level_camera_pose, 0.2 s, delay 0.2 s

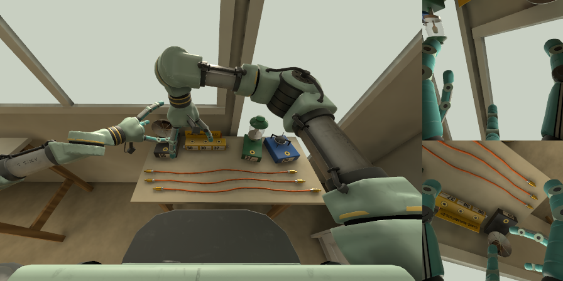R -83 370 340, 0 100 0, -100 0 0, 142, tips 0 -82 147, 71 41 147, -71 41 147. L -210 373 431, 53 34 78, -84 36 41, 142, tips 0 82 147, 71 -41 147, -71 -41 147. Base. Head 0 48. Camera 1522, 0 75 67, 100 0 0
R479593335500600500400500500142t500500500i500500500m500500500 L447593358553534578416536541142t500500500i500500500m500500500 B500500500 E500500

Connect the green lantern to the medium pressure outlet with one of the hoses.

L448604356547549573413542527142
